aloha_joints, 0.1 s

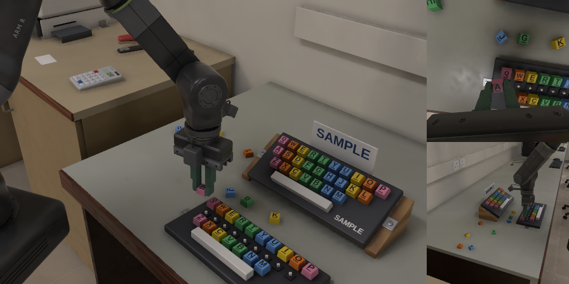R joints 45 44 100 0 36 -33, 320 -353 73, 0 1 -100, -22 -98 -1, 20. Torso joints 452. Base. Camera -381 -640 654, 79 30 -53, 35 -94 0
[0.787, 0.765, 1.746, 0.006, 0.633, -0.574, 0.18, 0.452, 0.000, 0.000, 0.000]

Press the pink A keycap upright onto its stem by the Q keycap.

[0.831, 0.786, 1.752, -0.003, 0.603, -0.419, 0.00, 0.452, 0.000, 0.000, 0.000]
